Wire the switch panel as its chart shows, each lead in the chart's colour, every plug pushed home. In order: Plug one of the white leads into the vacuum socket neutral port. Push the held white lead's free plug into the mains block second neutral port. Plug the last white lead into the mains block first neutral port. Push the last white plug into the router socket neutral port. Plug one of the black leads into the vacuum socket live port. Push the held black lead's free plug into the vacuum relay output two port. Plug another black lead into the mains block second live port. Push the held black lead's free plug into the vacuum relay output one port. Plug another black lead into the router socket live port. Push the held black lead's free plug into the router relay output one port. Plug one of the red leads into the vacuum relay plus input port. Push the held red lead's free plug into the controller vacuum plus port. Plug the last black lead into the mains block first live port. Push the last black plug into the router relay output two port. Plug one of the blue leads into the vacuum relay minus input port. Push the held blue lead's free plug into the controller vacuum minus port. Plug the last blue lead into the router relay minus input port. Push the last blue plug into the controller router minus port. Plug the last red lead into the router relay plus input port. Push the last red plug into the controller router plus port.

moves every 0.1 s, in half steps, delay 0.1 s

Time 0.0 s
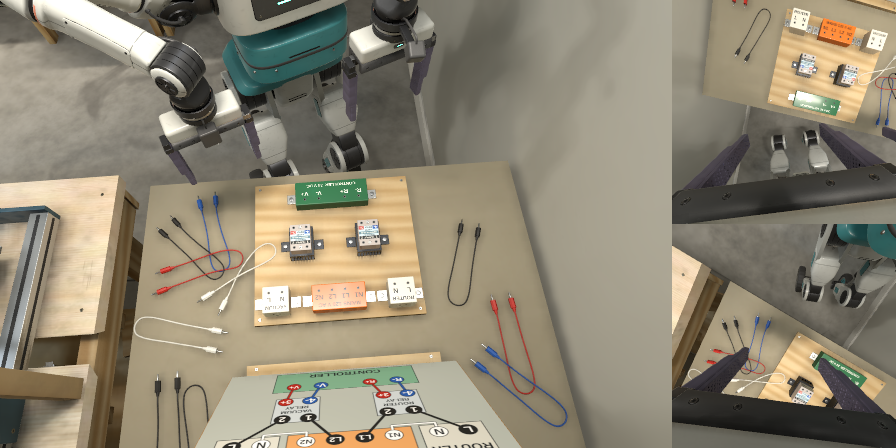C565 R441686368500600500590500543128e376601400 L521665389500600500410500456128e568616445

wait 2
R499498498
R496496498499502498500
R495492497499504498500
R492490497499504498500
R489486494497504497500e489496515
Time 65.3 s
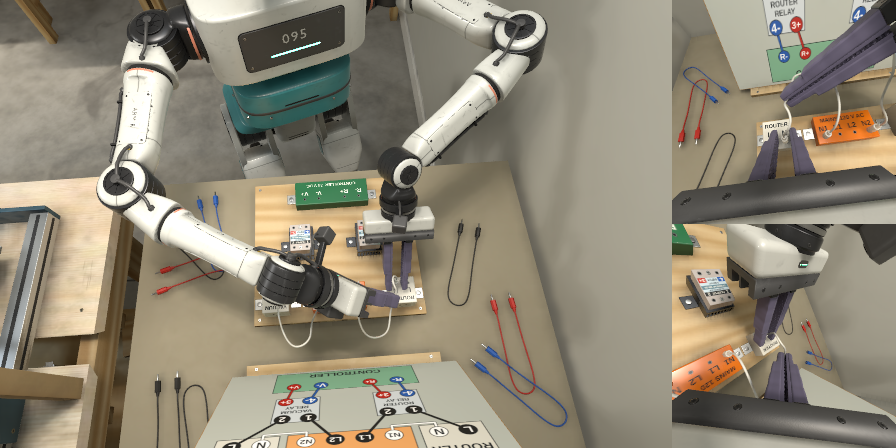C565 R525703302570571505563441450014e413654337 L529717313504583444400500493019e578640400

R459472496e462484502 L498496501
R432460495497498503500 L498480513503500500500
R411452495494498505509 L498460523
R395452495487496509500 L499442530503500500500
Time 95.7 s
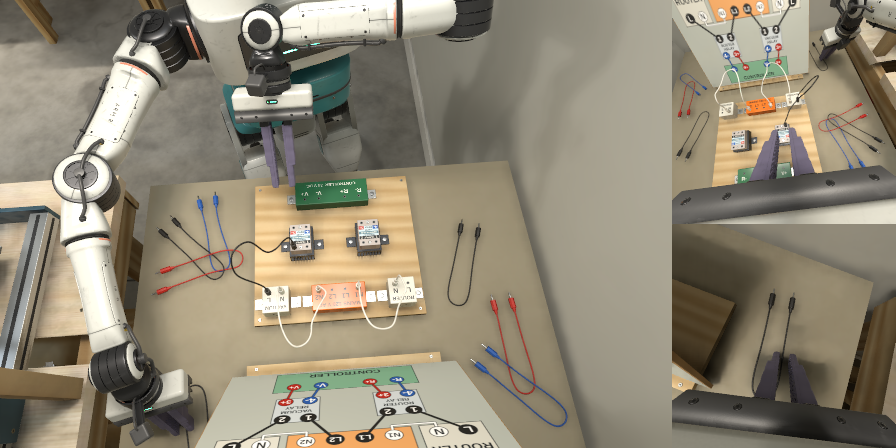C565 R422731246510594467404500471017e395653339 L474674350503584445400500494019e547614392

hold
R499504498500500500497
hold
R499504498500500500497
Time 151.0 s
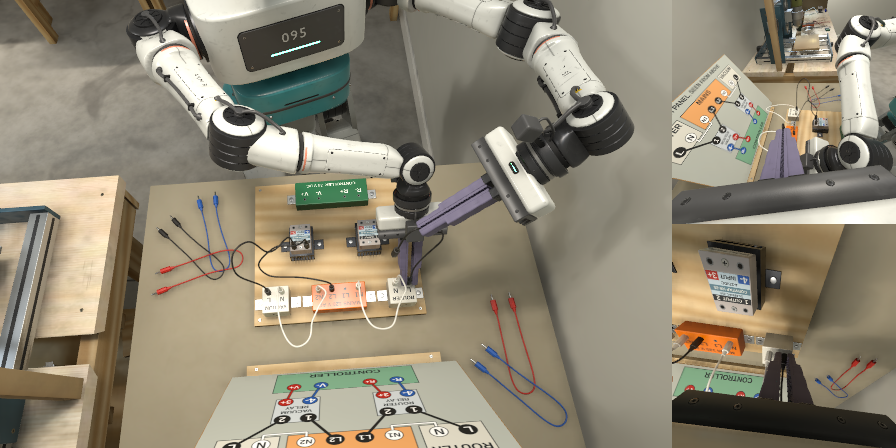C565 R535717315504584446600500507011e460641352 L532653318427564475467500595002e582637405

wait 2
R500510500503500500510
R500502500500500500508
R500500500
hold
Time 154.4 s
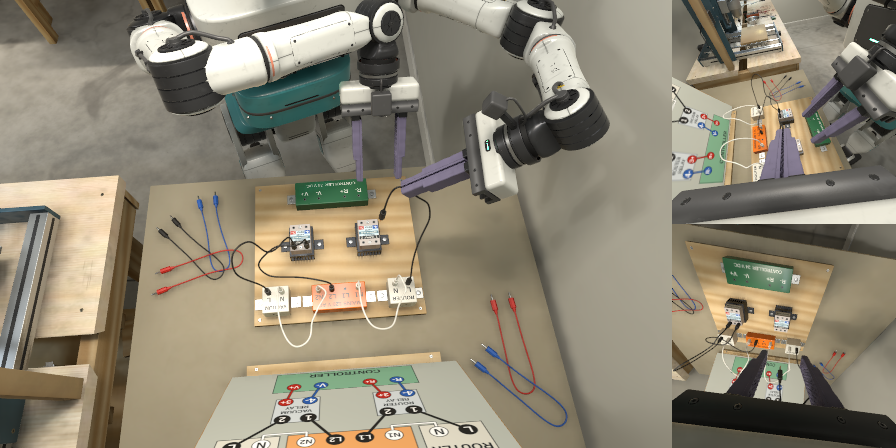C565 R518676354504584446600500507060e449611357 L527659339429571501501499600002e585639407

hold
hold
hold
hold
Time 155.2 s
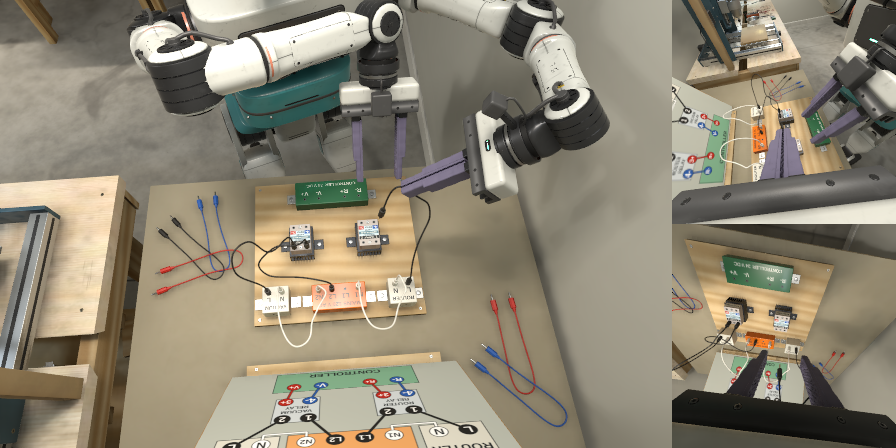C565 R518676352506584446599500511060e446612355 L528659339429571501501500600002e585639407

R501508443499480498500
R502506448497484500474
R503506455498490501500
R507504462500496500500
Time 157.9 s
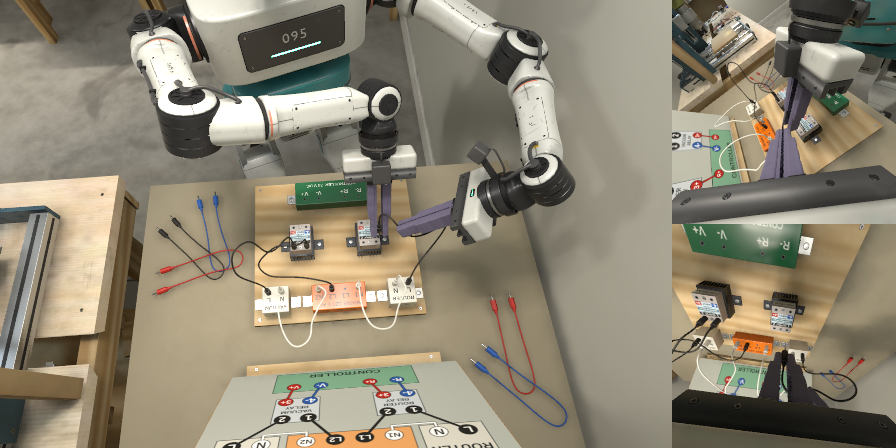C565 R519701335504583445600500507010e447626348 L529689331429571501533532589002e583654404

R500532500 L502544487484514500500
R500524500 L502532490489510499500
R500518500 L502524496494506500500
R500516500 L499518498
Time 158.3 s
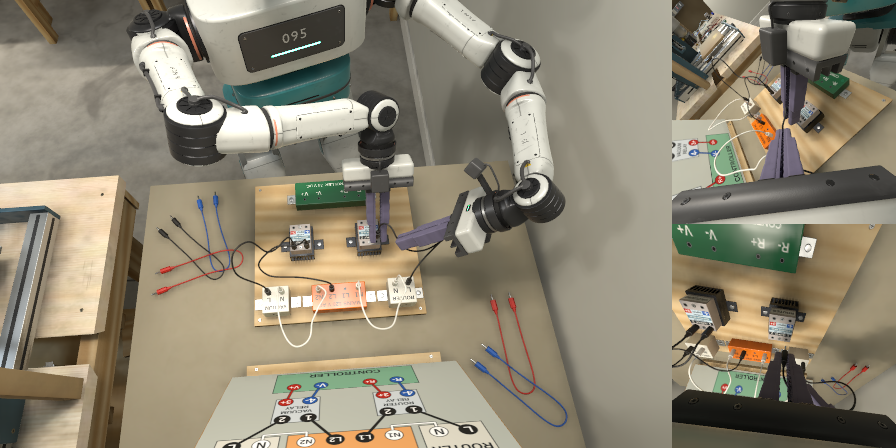C565 R519706335504583445600500508010e448629348 L529696329429571501540539583002e581657403

R500516500 L499516498
L500510500
R500502500
hold
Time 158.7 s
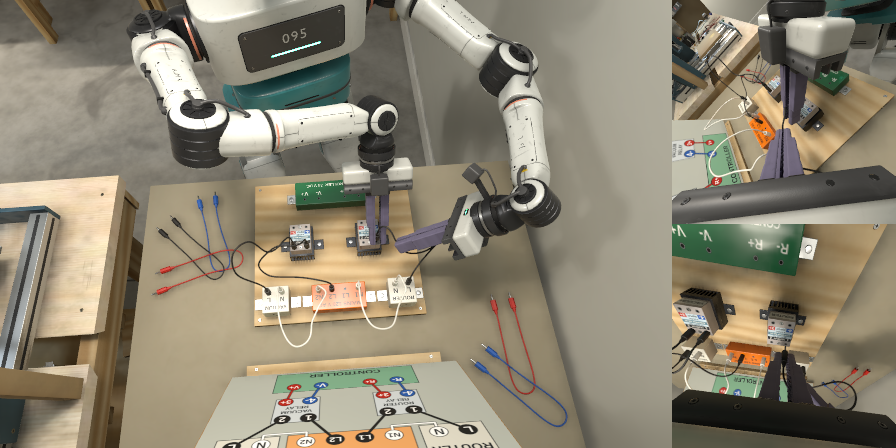C565 R519709335504584445600500508010e448630348 L529699329429571501540539583002e581659403

hold
hold
hold
hold
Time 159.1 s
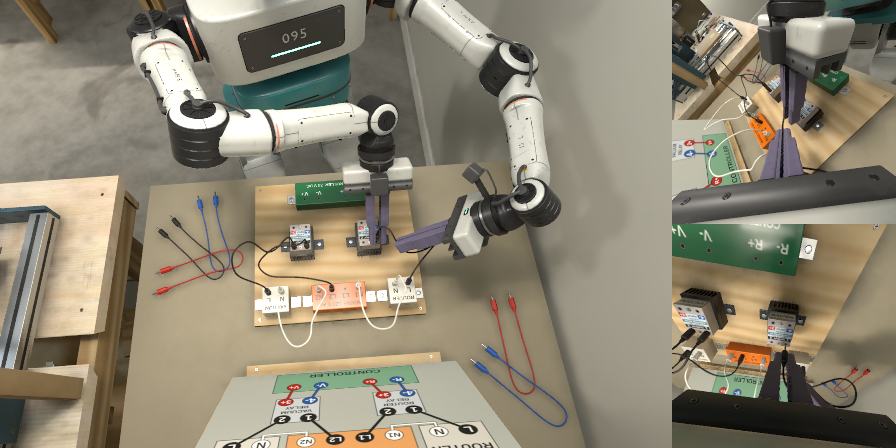C565 R519709335504584445600500508010e448630348 L529699329429571501540539583002e581659403

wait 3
R500502500
R500508500
R500512500500502500500
R500512500
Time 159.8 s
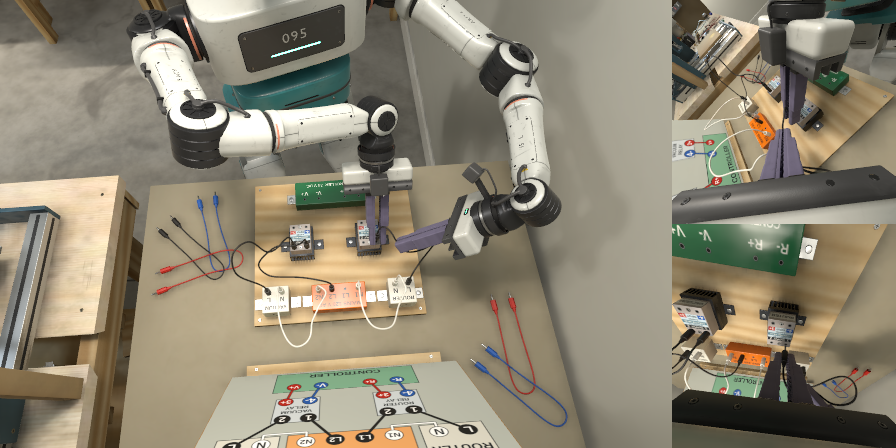C565 R519709335504584445600500508010e448631348 L529699329429571501540539583002e581659403

R500510500
R500512500
R500514500
R500516500503500500500
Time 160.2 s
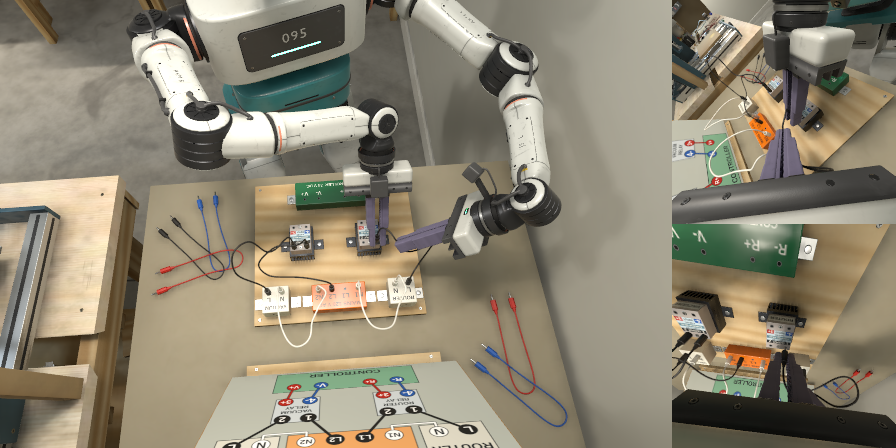C565 R519711335504583445600500507010e449632348 L529699329429571501540539583002e581659403

R500516500
R500518500
R500522500
R500526500
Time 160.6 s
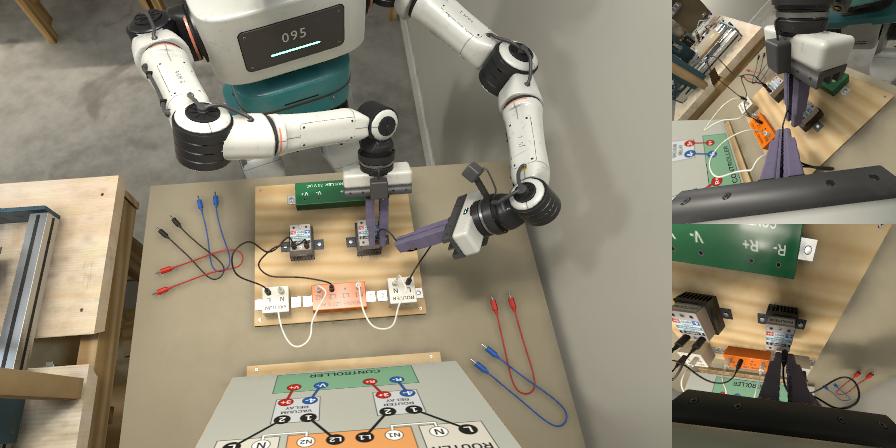C565 R519712335504583445600500506010e449633348 L529699329429571501540539583002e581659403

R500526500
hold
hold
R500510500500500500510 L500502497500500500513
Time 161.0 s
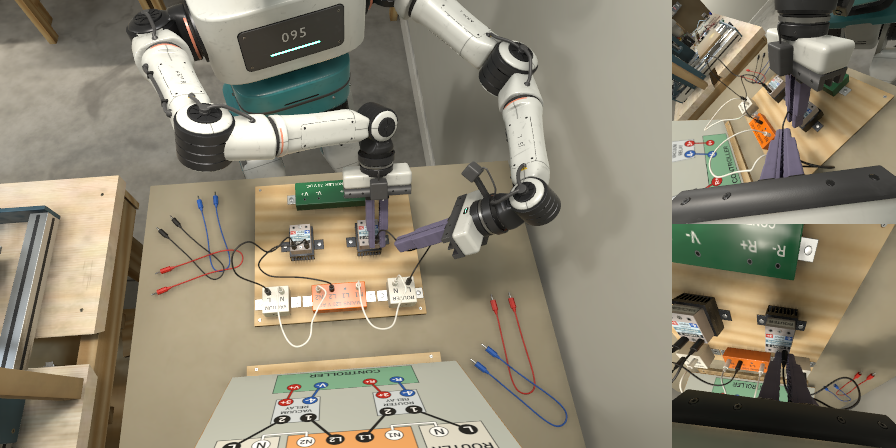C565 R519713335504583445600500506010e450633348 L529699329429571501540539583002e581659403

R500502500500500500508
R500500500 L502500499
L504496499
L521486500
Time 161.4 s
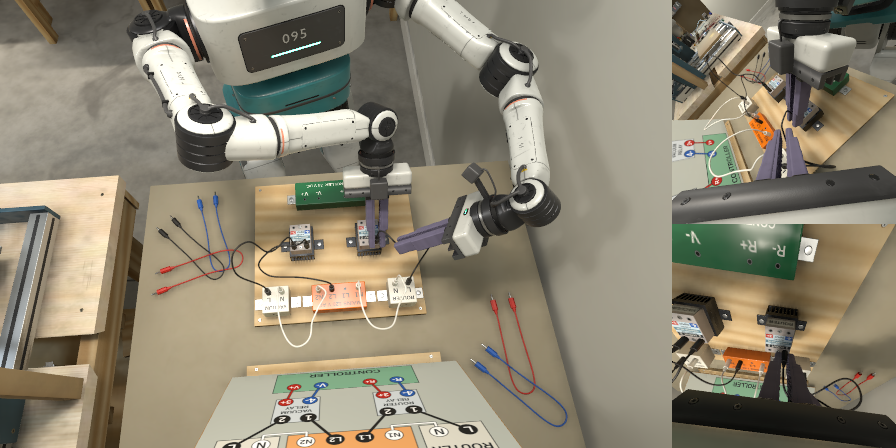C565 R519713335504583445600500506018e450633348 L529699329429571501540539583015e581659403

R498496501 L541472502502502499500
R499482511 L562454502505502496500
R498464523 L575438501506502492500
R499448530 L576428503505502485500
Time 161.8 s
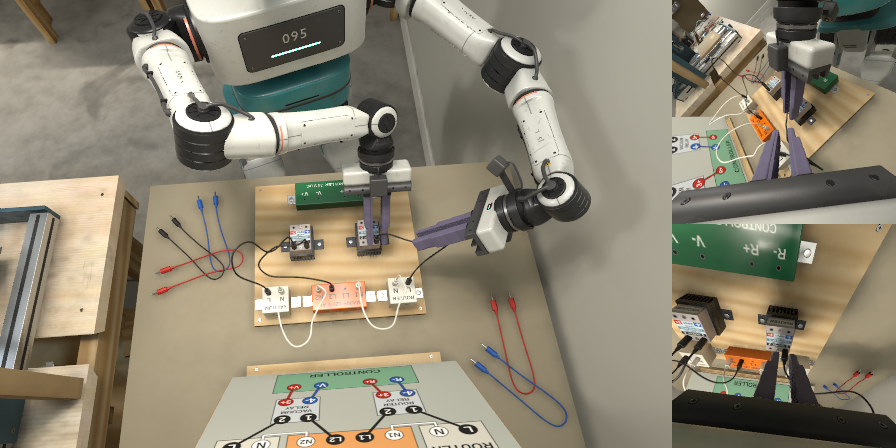C565 R519711336504583445600500506018e450632348 L539691329431572503542537583015e580655402

R499436533501500502500 L565424502504504480500
R499420538 L547436502503502482500
R496404541502502499506 L528454502503502485500
R490394543503510495500 L515476503
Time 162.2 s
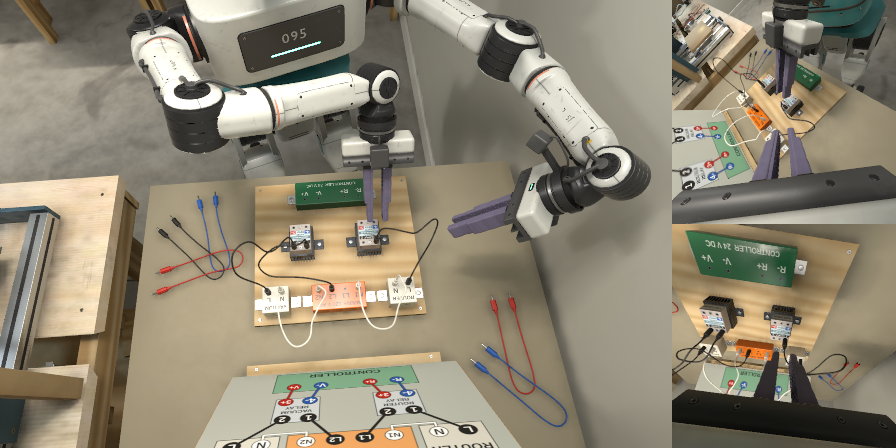C565 R518692345504584445600499506018e449621351 L553676330441580506547528583015e572639396

R480398538505522488500 L503492500502500496500
R467426526507540478500
R455458510509556468500
R449484499511564464500
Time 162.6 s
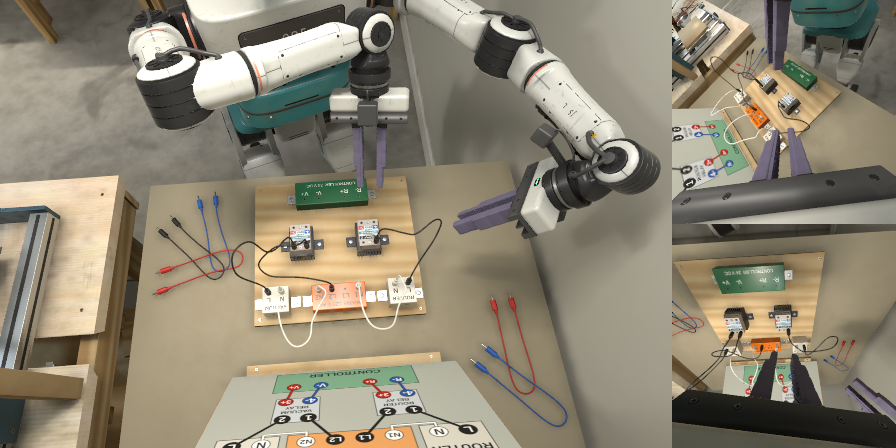C565 R511675351503586449596483478024e442613352 L553675330442581507548527583015e571637395

R448498492513566463500e445496482
R448504492512566465500
R448504492512566468500
R451502492512566468500
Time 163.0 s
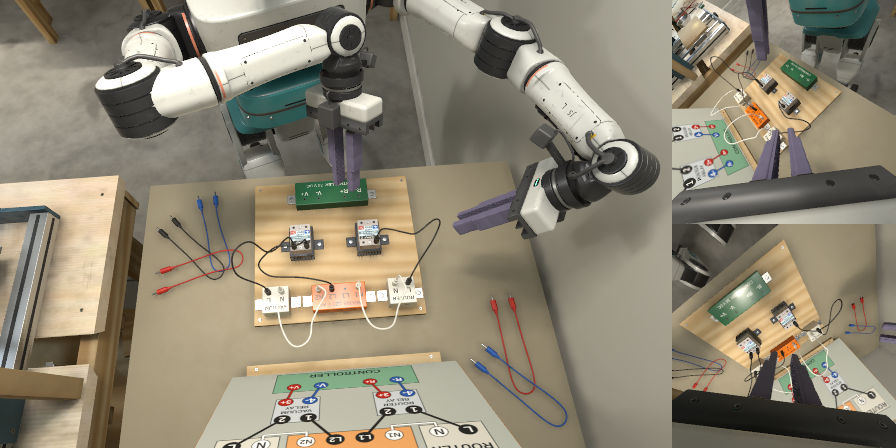C565 R501675350503589454571466439024e433613349 L553675330442581507548527583015e571637395

R450502491512568468500
R448502492512568471500
R449504494512568474500
R451504492512570474500
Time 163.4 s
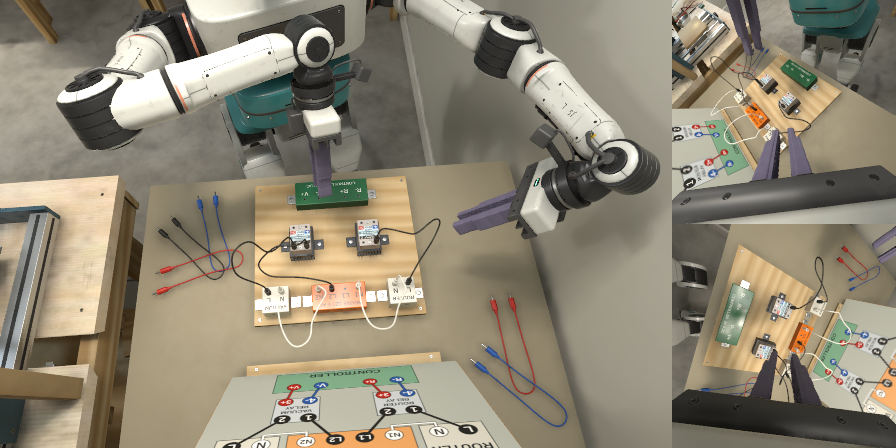C565 R490676348503592461523462411024e420615345 L553675330442581507548527583015e571637395

R448502492512570474500
R448502492510570475500
R449502494510570478500e443502504
R451502492511572480500e444500509
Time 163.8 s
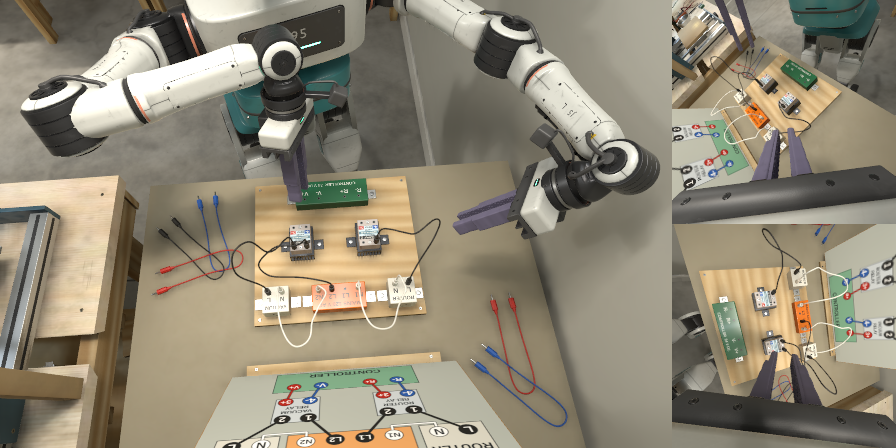C565 R478676346503595469461472412024e405617345 L553675330442581507548527583015e571637395

R450502491511572480500
R448502492510572481500 L500500500
R449500494511572482500
R449500494512572484500
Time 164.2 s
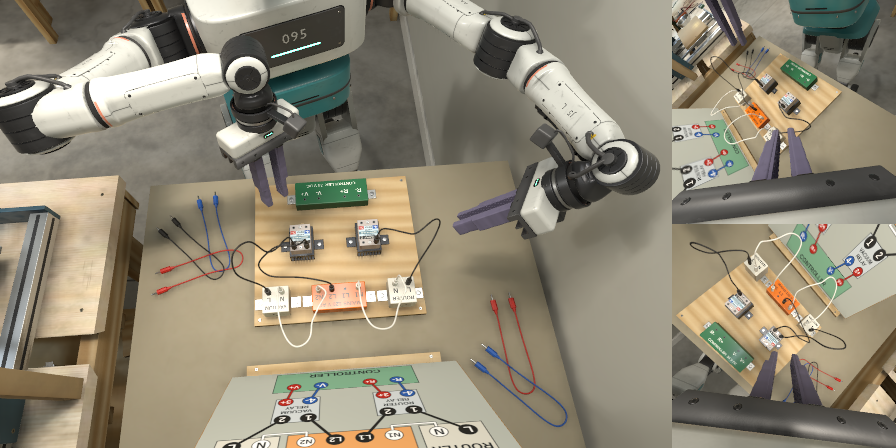C565 R467676344502597476417488445024e392619347 L553675330442581507548527583015e571637395

R448502492511572485500
R448504492509572486500
R451506492511572488500e453508519
R451514492511574491500e453510519
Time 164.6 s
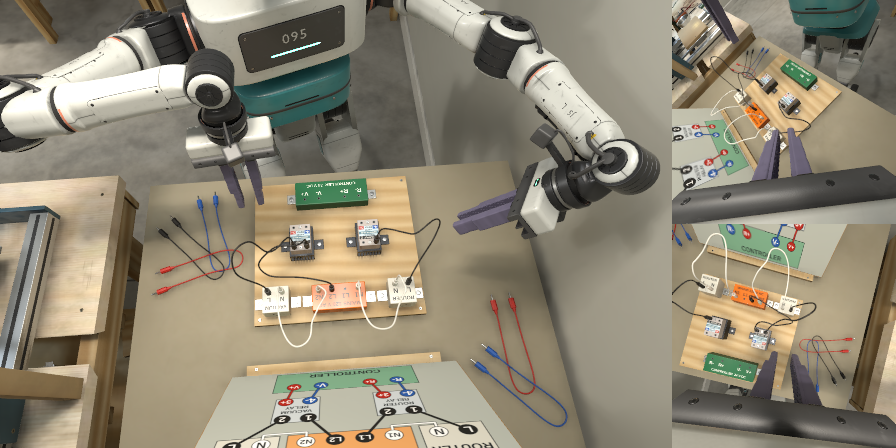C565 R457677343502598482401500489024e383621349 L553675330442581507548527583015e571637395

R450524491511574491500e455520518
R448536492509574492500e453526519
R449546494510574494500
R449556494510574494500
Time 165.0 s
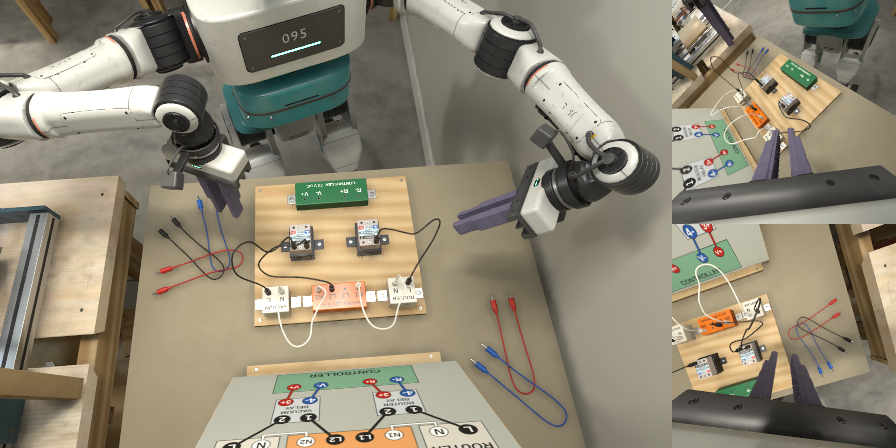C565 R446683341501599490410505544024e372625354 L553675330442581507548527584015e571637395

R450564491510572496500
R452568491509568498500
R457566493509564498500
R465552496507550499500
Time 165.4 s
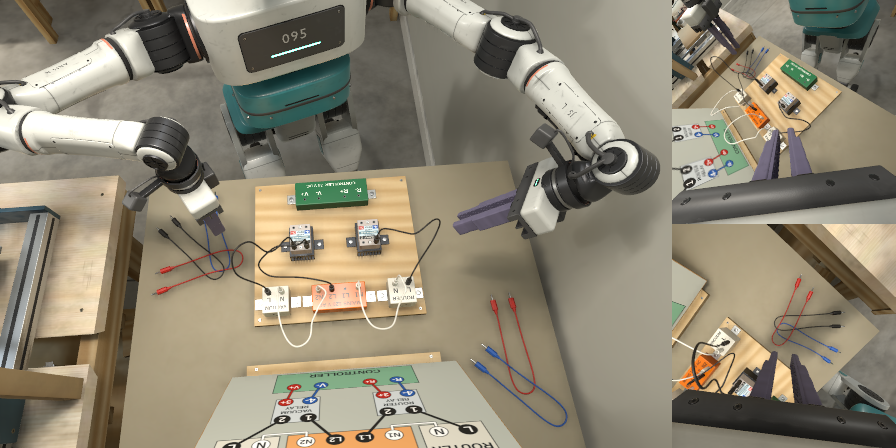C565 R435697339500600497446503584024e363634358 L553675330442581507548527583015e571637395

R476536497504534502500
R490518498501518502500
R497504500
hold
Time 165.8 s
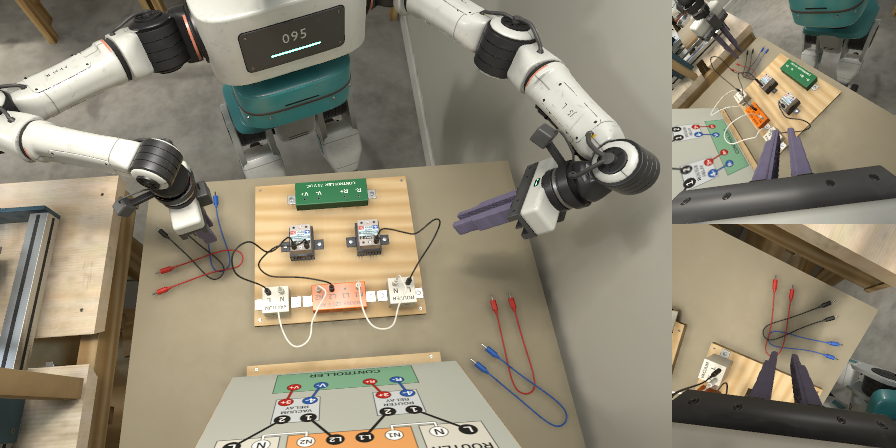C565 R431704339500600500466500594024e359638361 L553675330442581507548527583015e571637395

hold
R500522500500504500493
R502546499500510500500e499506498
R499560498500516500500e500512497
R500564497499516498500e500516497
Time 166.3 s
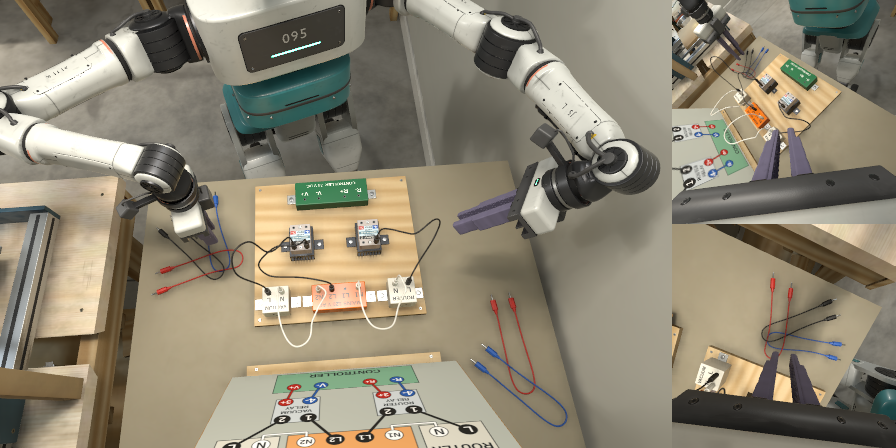C565 R431710338500600500471500596017e359640360 L553675330442581507548527583015e571637395

R500564500500516500500e505518493
R500560500500514500500e505514493
R500550497499510498500
R499538498 L500500500
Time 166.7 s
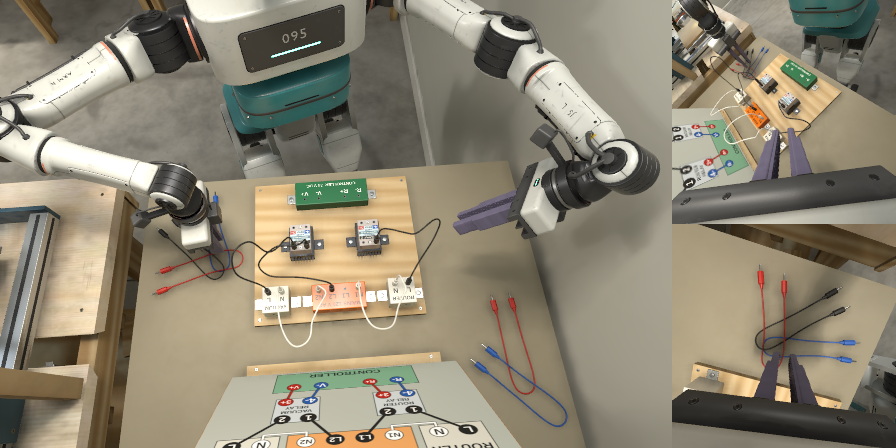C565 R431724338500600500481500598017e360643359 L553675330442581507548527584015e571637395

R500526500
R500520500500500500500
R500514500
R500510500
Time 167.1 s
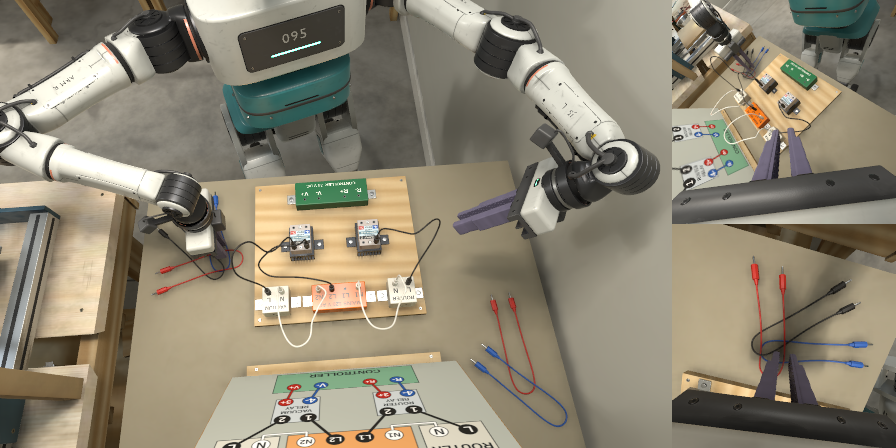C565 R431730338500600500483500598017e361644358 L553675330442581507548527583015e571637395

hold
hold
R500500500500500500483
hold
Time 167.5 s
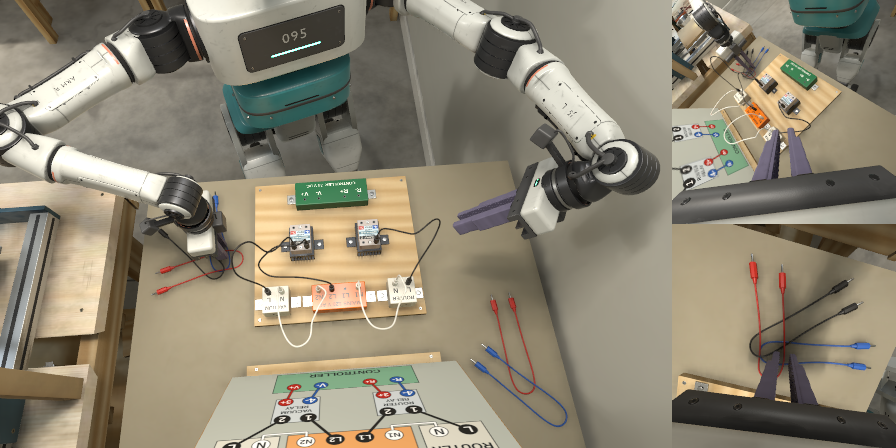C565 R431731338500600500482500598017e361645358 L553675330442581507548527583015e571637395

hold
hold
hold
hold
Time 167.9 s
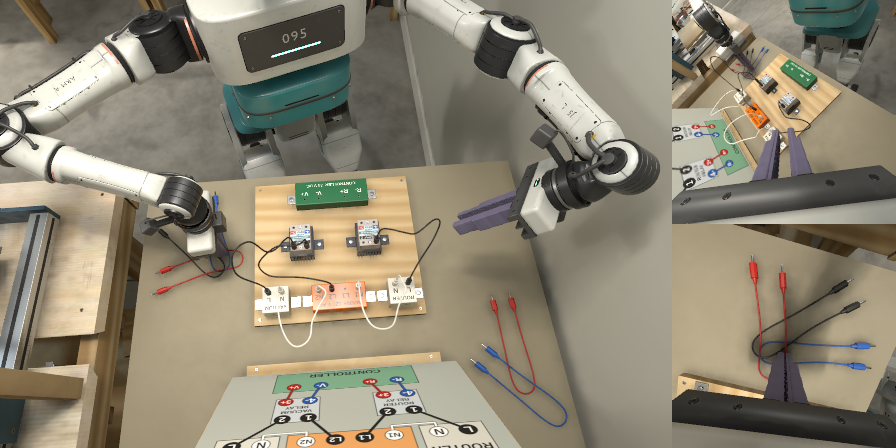C565 R431731338500600500483500598002e361645358 L553675330442581507548527583015e571637395

hold
hold
hold
hold
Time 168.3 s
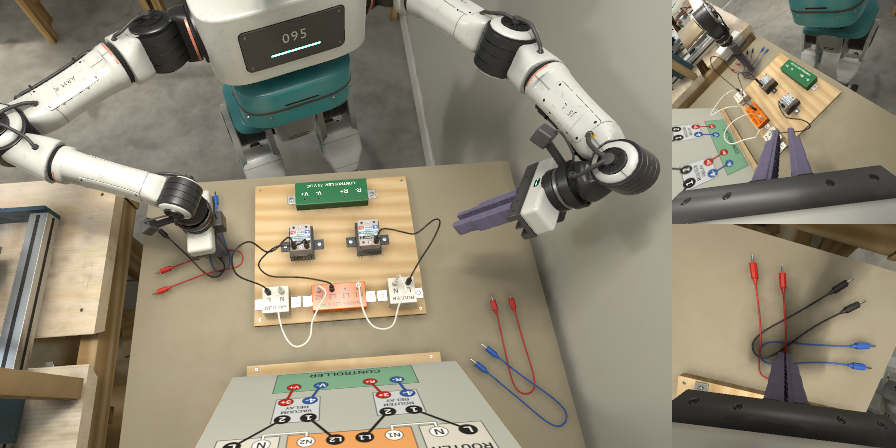C565 R431731338500600500483500598002e361645358 L553675330442581507548527583015e571637395

R500476500 L487500503485516497500
R500450500500498500500 L471502509469534495500
R501426502500492500500 L459502517458548494500
R504412502500484500500 L452502518452556494500
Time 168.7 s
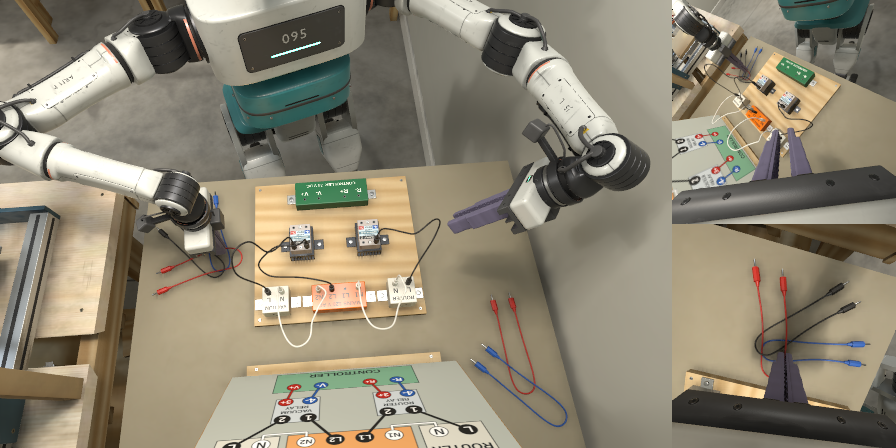C565 R431725338500600500482500598002e360643359 L550675331445583505558535573015e576639399

R505404503501474502500 L449502518451560489500
R507404505501464502500e507464499 L448502519451562487500e525504526
R508404506501458502500 L446500517453562488500
R510404505500454500500 L449500518454562487500
